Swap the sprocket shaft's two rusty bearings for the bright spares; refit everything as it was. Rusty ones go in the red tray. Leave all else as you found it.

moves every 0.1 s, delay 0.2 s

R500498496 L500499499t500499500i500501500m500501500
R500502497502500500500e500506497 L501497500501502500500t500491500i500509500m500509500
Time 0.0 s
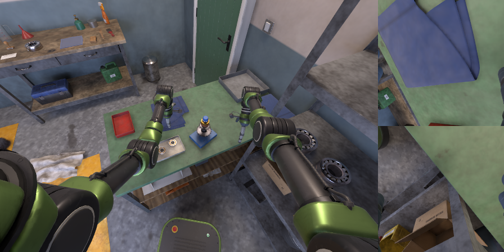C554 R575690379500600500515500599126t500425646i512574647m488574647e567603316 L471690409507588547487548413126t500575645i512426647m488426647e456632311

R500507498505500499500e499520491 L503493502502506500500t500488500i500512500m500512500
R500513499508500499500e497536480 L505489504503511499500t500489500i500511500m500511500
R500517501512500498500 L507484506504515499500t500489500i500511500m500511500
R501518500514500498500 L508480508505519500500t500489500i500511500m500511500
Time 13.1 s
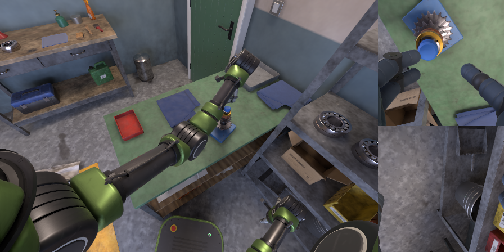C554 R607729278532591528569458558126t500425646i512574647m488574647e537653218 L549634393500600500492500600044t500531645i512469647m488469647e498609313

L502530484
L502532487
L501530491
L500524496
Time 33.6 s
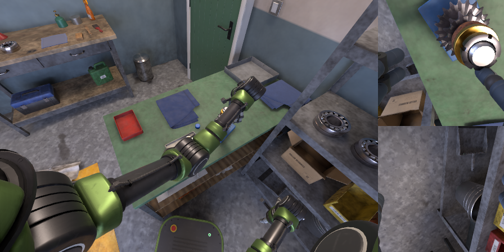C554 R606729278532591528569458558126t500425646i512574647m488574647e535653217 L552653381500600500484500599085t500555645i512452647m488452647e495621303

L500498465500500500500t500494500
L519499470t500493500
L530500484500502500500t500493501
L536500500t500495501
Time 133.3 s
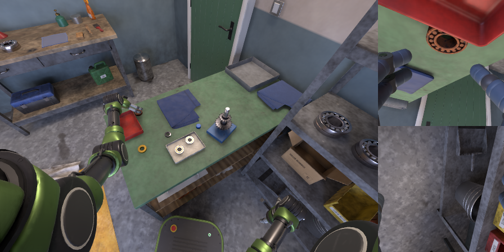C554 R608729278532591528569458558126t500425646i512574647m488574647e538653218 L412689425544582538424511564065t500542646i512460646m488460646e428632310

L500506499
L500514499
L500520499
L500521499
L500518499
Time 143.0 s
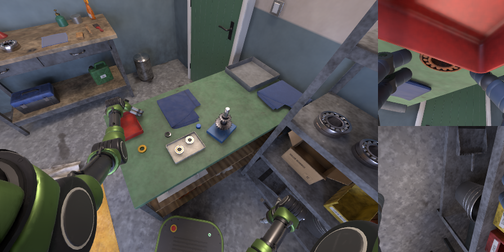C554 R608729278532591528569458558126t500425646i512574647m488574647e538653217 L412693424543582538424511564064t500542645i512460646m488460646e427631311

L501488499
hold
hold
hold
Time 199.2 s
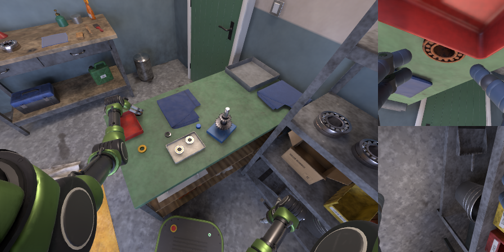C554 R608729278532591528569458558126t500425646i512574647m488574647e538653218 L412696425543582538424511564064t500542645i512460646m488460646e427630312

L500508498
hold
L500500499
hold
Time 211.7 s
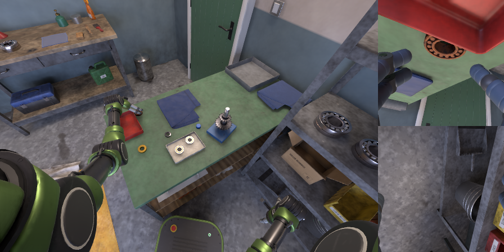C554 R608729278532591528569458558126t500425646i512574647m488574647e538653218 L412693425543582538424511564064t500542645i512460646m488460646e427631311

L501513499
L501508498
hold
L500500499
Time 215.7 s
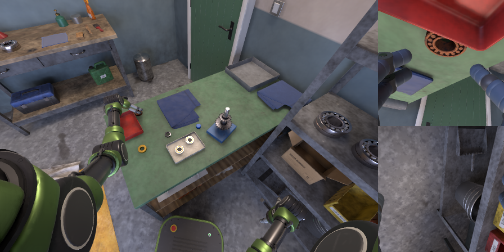C554 R608729278532591528569458558126t500425646i512574647m488574647e538653218 L412692425543582538424511564064t500542645i512460646m488460646e427631311

L500514499
hold
hold
hold
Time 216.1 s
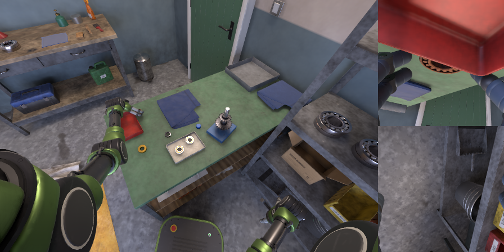C554 R608729278532591528569458558126t500425646i512574647m488574647e538653218 L412699424543582538424511564064t500542645i512460646m488460646e427630312

L500499499
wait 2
L500490499
L500481499
L501474499
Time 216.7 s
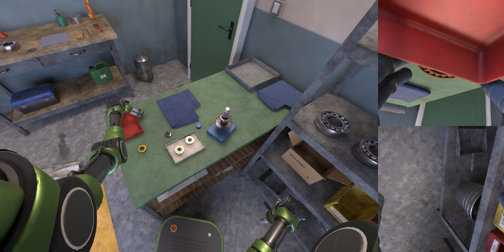C554 R608729278532591528569458558126t500425646i512574647m488574647e538653218 L412699424543582538424511564064t500542645i512460646m488460646e427630312

L501474498
L501480499
hold
hold
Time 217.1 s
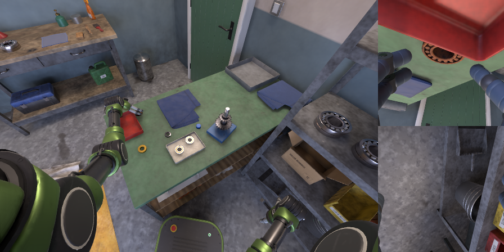C554 R608729278532591528569458558126t500425646i512574647m488574647e538653218 L412692424543582538424511564064t500542645i512460646m488460646e428632310

hold
hold
hold
L501505499
L501513499
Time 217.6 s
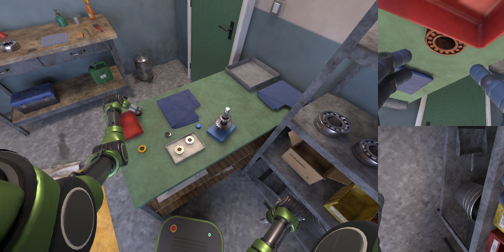C554 R608729278532591528569458558126t500425646i512574647m488574647e538653218 L412690425543582538424511564064t500542645i512460646m488460646e427632310

L501519499
L501520499
L500517499
L500513498
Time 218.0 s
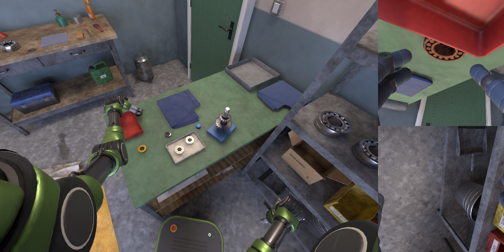C554 R608729278532591528569458558126t500425646i512574647m488574647e538653218 L412695425543582538424511564064t500542645i512460646m488460646e427631311

L500508498
hold
hold
hold
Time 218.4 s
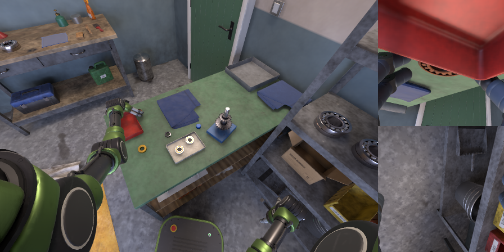C554 R608729278532591528569458558126t500425646i512574647m488574647e538653218 L412699424543582538424511564064t500542645i512460646m488460646e427630312

L501490499
L501481499
L501473499
L501474498
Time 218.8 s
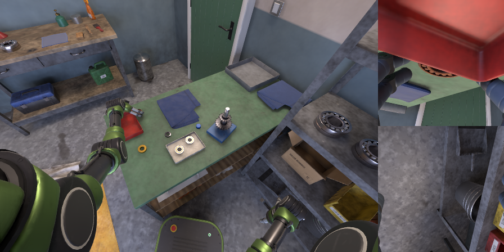C554 R608729278532591528569458558126t500425646i512574647m488574647e538653217 L412697425543582538424511564064t500542645i512460646m488460646e427630311

L501480499
hold
hold
L500498499
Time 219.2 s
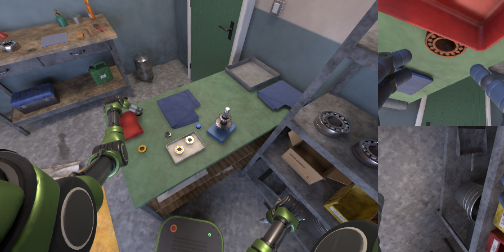C554 R608729278532591528569458558126t500425646i512574647m488574647e538653218 L412690425543582538424511564064t500542645i512460646m488460646e428632310

hold
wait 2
L500506499
L500513499
L500519499
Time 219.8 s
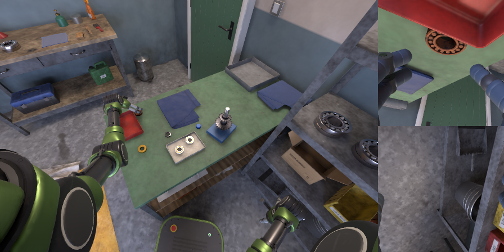C554 R608729278532591528569458558126t500425646i512574647m488574647e538653218 L412690424543582538424511564064t500542645i512460646m488460646e428632310

L501520498
L501517498
L501513498
hold
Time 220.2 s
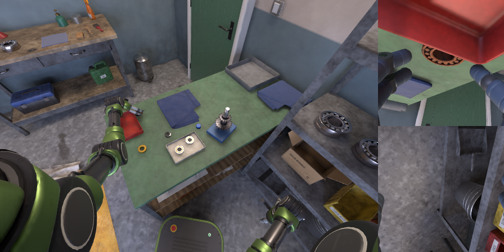C554 R608729278532591528569458558126t500425646i512574647m488574647e538653218 L412696424543582538424511564064t500542645i512460646m488460646e427630311

L500503499
hold
hold
hold
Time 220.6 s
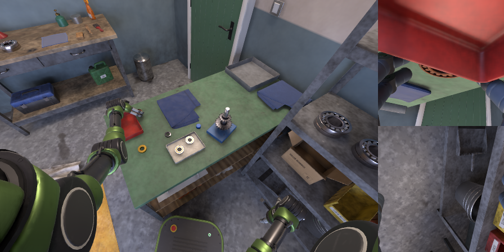C554 R608729278532591528569458558126t500425646i512574647m488574647e538653218 L412699424543582538424511564064t500542645i512460646m488460646e427630312

L501490499
L501481499
L501474499
L500473499
L500480499
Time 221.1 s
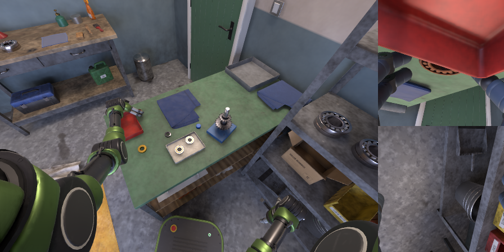C554 R608729278532591528569458558126t500425646i512574647m488574647e538653217 L412696424543582538424511564064t500542645i512460646m488460646e427631311

hold
hold
hold
L501498499
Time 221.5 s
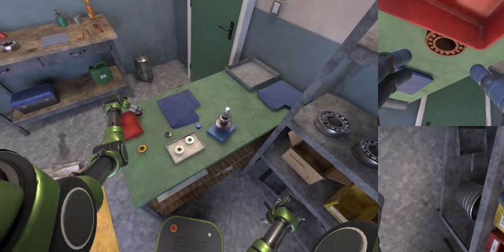C554 R608729278532591528569458558126t500425646i512574647m488574647e538653218 L412690424543582538424511564064t500542645i512460646m488460646e427632310

hold
hold
L501506499
L501513500
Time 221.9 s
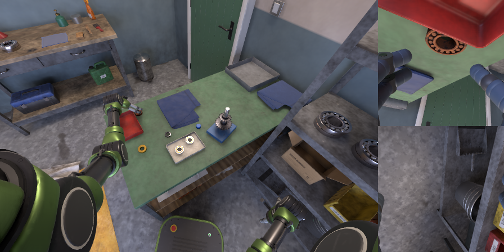C554 R608729278532591528569458558126t500425646i512574647m488574647e538653218 L412690424543582538424511564064t500542645i512460646m488460646e428632310

L501519500
L501520499
L500517499
L500513499
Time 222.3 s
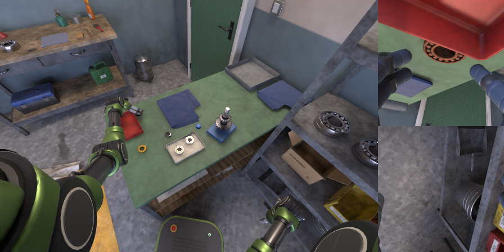C554 R608729278532591528569458558126t500425646i512574647m488574647e538653218 L412695425543582538424511564064t500542645i512460646m488460646e427631311

L500508499
hold
hold
hold
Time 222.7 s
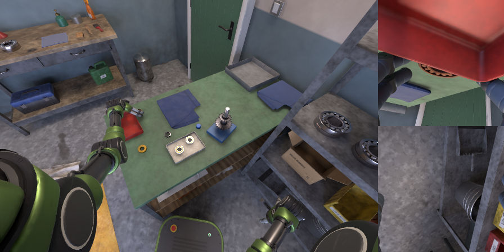C554 R608729278532591528569458558126t500425646i512574647m488574647e538653218 L412699425543582538424511564064t500542645i512460646m488460646e427630312

L501490498
L500480498499500500500
L500473499
L500473499
L501481499
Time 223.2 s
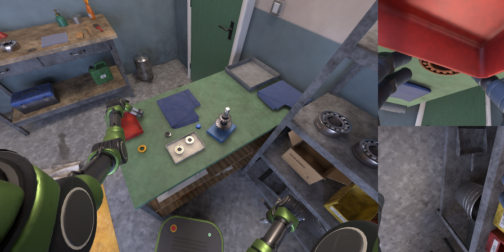C554 R608729278532591528569458558126t500425646i512574647m488574647e538653217 L412696424543582538424511564064t500542645i512460646m488460646e427631311

L501489499
hold
hold
hold
